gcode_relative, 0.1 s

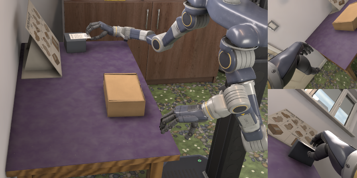R 516 -646 78, 88 7 -47, 47 4 88, 26, tips 15 26 125, 21 67 125, 4 67 126, -12 68 121, -27 70 109. L 339 373 154, 24 -11 -97, -88 41 -26, 67, tips 15 -6 124, 21 -88 125, 4 -87 126, -12 -88 122, -27 -90 109. Base. Camera 722 1267 876, -21 -83 -51, -98 21 7

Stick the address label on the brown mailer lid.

T1 G91 G1 X0.0 Y0.8 Z-0.6 A0.0 B0.0 C0.0 S25.9
